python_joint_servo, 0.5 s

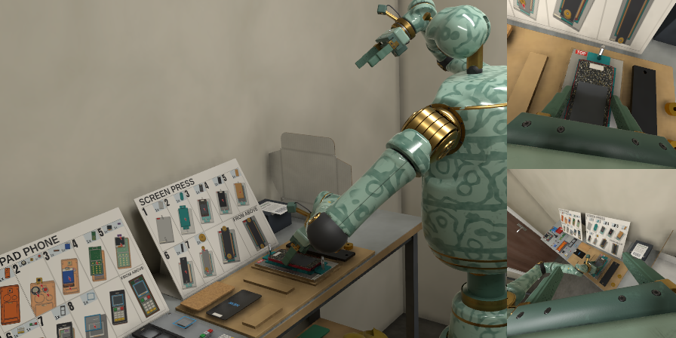R joints 105 39 -50 126 -116 92 24, 368 -36 1406, 47 68 -56, 74 -65 -17, 110. L joints 38 48 -68 114 37 -81 -87, 464 221 899, 60 1 -80, 2 -100 0, 72. Torso joints 417. Base. Camera -635 1601 1705, 64 -71 -29, -76 -64 -8
right.servo_j([1.829, 0.674, -0.880, 2.198, -2.032, 1.601, 0.424])
right.gripper.move(0.110)
left.servo_j([0.655, 0.843, -1.180, 1.993, 0.648, -1.410, -1.512])
left.gripper.move(0.072)
torso.move(0.417)
base.move(0.000, 0.000, 0.000)

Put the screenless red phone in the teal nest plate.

left.servo_j([0.651, 0.834, -1.183, 1.988, 0.639, -1.411, -1.507])
left.gripper.move(0.064)
